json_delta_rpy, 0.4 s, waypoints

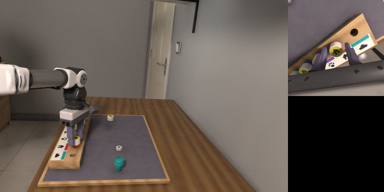R 573 -118 73, 1 0 -100, -64 -76 -1, 45. Base. Camera 478 -851 459, 41 87 -28, 91 -41 9

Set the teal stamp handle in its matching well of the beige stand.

{"arm": {"position": {"x": 2.1, "y": -2.6, "z": 10.4}}, "base": {"forward": -0.1, "left": 0.0, "turn_left": 0.0}}
